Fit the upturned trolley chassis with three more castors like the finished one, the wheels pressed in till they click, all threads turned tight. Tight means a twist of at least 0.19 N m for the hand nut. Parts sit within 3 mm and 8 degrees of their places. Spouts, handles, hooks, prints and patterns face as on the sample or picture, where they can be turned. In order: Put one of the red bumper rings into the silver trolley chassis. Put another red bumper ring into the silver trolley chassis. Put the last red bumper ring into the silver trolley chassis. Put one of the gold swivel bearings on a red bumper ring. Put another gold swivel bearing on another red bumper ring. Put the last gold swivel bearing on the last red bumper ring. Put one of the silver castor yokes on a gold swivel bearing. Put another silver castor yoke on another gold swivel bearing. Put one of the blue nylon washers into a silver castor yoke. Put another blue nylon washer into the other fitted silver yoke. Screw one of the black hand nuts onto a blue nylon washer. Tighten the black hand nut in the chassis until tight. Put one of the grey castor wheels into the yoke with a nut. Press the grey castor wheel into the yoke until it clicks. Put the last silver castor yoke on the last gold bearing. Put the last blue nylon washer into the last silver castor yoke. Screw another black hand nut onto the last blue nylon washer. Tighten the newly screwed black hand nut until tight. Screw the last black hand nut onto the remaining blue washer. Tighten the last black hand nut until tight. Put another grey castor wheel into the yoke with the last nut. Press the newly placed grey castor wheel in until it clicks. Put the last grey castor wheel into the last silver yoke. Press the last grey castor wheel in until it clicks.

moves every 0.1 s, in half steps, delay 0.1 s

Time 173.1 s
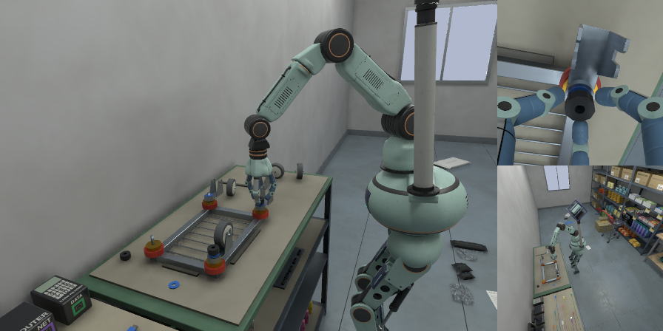C520 R504626514500600500572500431036t500474647i522513646m477513647e566506530

Rt500506500i497498501m504497500
R500500500500504500500
R500500500500506500500t500506500i496497500m504497500
R500500500500506500500t500501500i495497500m500500499
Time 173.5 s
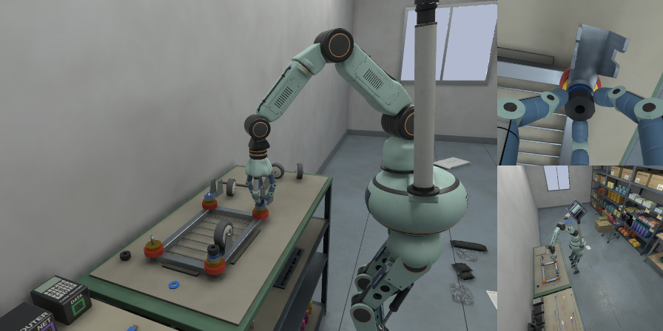C520 R504626514500600500571500430030t500478647i520512647m480512647e566506530

R500500500500504500500i495497499m500500499
R500500500500504500500t500506498i495497498m506496498
R500500500500508500500t500510496i491495495m511493496
R500500500500522500500t500513495i488493494m514491494
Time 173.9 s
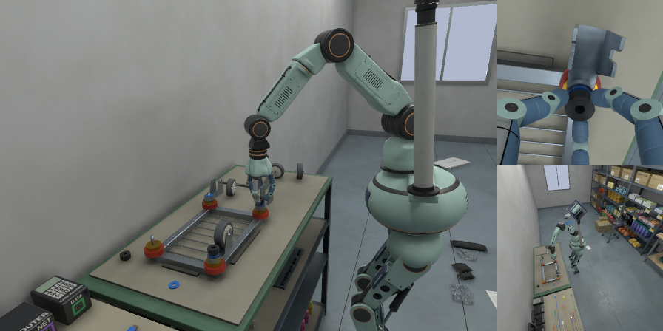C520 R504626514500600500569500427028t500479647i518510647m480512647e566506530

R500500500500538500500t500512495i488494494
R500500500500546500500t500513494i486494493m513490493
R500500500500548500500t500514494i483494492m514487492
R500500500500548500500t500515493i480495491m514484491
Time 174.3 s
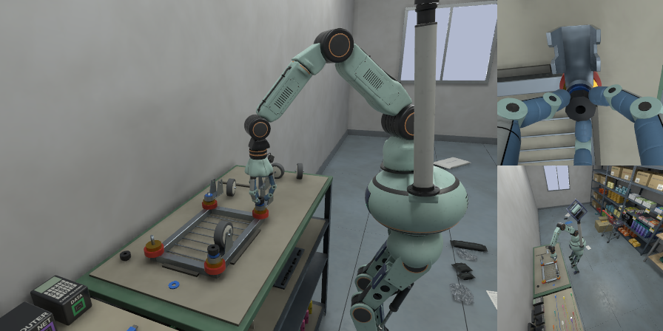C520 R504627514500600500546500411026t500480647i520507646m483515646e566506530

R501498499500546500500i479498491m513482491
R501498499501536499500t500514494m513482491
R501500499501522499500i478500491m512481491
R501500499500518500500
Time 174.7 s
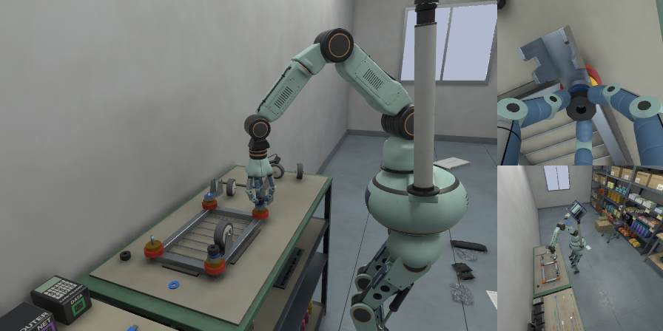C520 R504627514500600500519500402026t500481647i520506646m484515646e566506530

R500500500500496500500i477501491m511480491
Ri478502491m511479491
hold
hold
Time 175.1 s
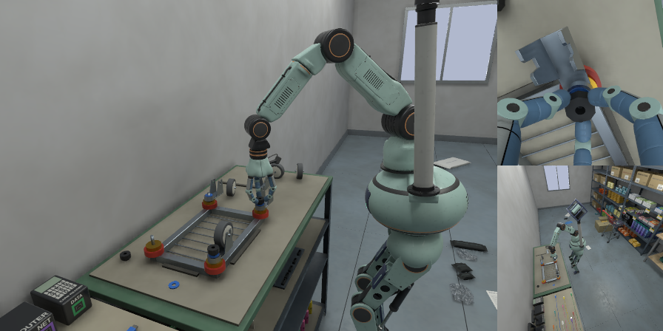C520 R504627514500600500520500402025t500480647i518508646m482514647e566506530

Ri480501491m511478490
Rt500509496i487500495m510491495
R497498500t500502499i498500499m502498499
R497496500t500498500i502500500m499501500
R499492499t500496500i503501500m497501500
R500480500t500492500i506504500m493503500
R500464500t500484500i513510500m486505500
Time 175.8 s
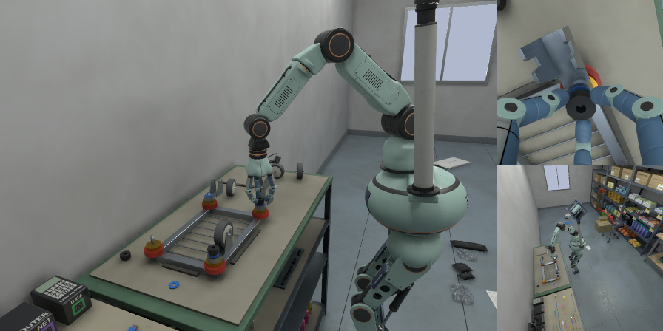C520 R504626514500600500519500402031t500478647i521509647m481515647e566506530

R502452511500502500500t500488500i510509500m489503500
R507444534500506500500i506506500
R512452560500510500500i502502500m498500500
R517474583500514500500
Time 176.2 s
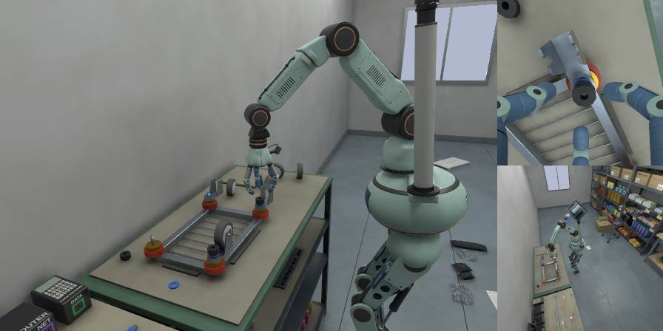C520 R505616518500600500517500402057t500464647i531518647m469519647e572500532

R520498596500516500500
R519506600500518500500
R519508600501518499500
R522510600501518499500
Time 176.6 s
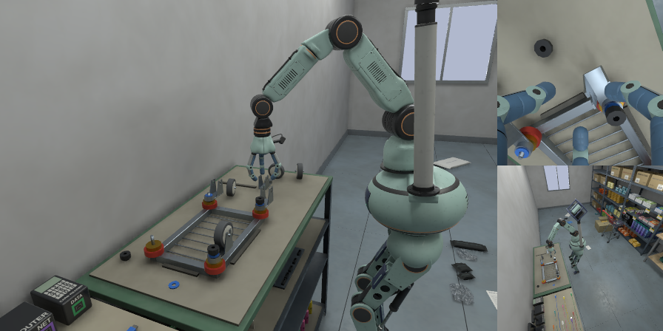C520 R509613537499600500506500400057t500463647i532518647m468519647e576496541

R522510600500518500500
R519508600500518500500
R519510600501518499500
R520510598501516499500
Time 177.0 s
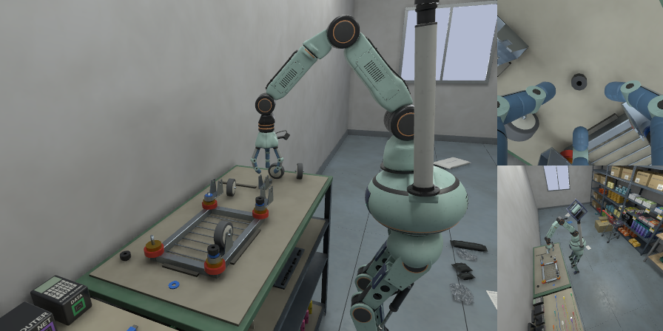C520 R513615559500600499492499400057t500463647i532518647m468519647e578496550

R520510598500516500500
R520510598501518501500
R520510598503518500500
R519508600501518499500
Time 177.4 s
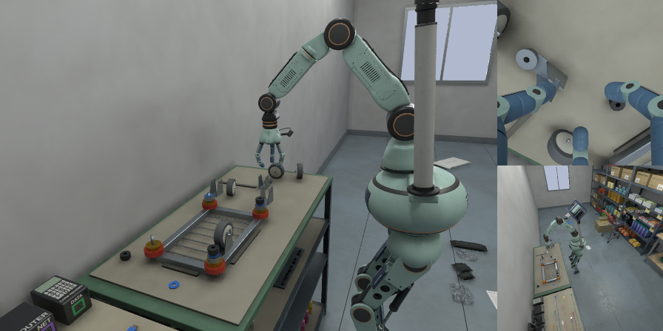C520 R518618580500600499479499402057t500463647i532518647m468519647e579497559

R518508598500518500500
R519510600500518500500
R519510591503516500500
R514508571503512500500
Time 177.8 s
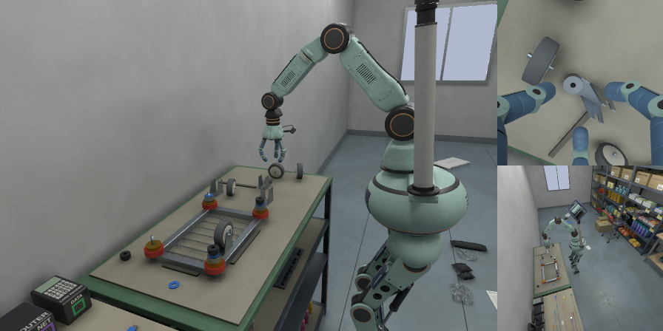C520 R523619602500600499466499406057t500463647i532518647m468519647e579501569

R509504548501508499500
R505502523
hold
R500500497501500501500
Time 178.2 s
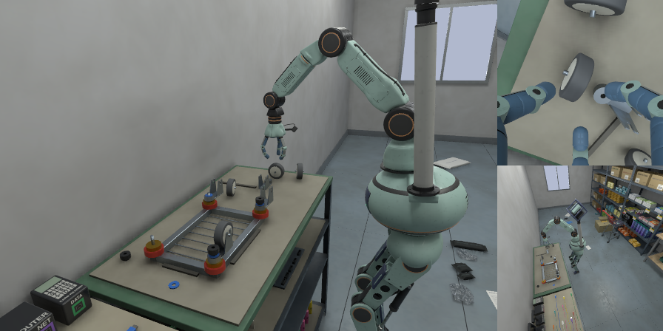C520 R525621613500600499460499408057t500463647i532518647m468519647e579503575

hold
R500500500
R499504501
R497518500500498500500
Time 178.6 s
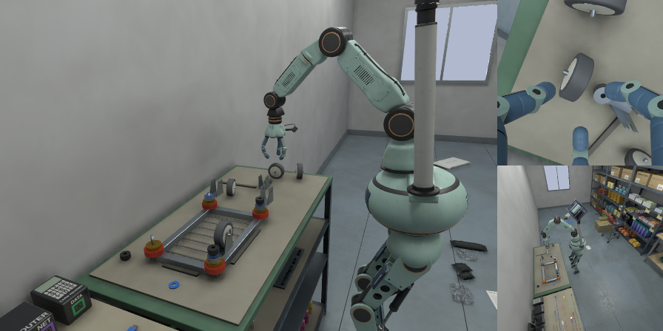C520 R525621613500600500460500408057t500463647i532518647m468519647e579503574

R497532497
R497544497500498500500
R499544499500498500500
R499534499500498500500
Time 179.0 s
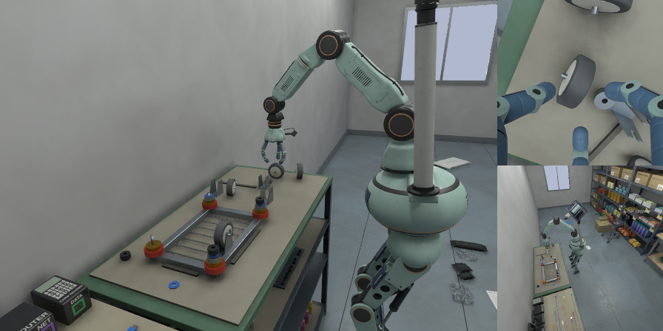C520 R525627613500600500461500408057t500463647i532518647m468519647e577506576

R500522500
R500514500
R500508500
R500504500
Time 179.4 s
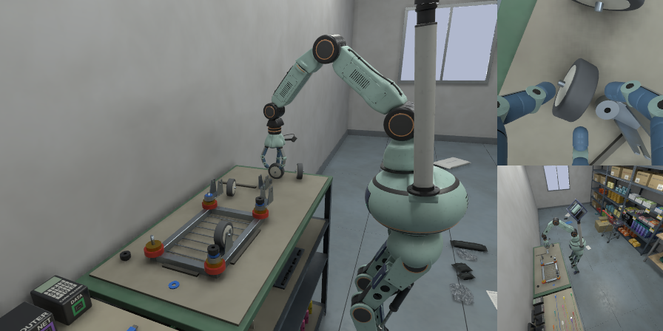C520 R524633613500600500462500407057t500463647i532518647m468519647e574509577

hold
hold
Rt500505500i497498500m503498500
Rt500513500i490494500m510493500
Rt500513500i490494500m511493500
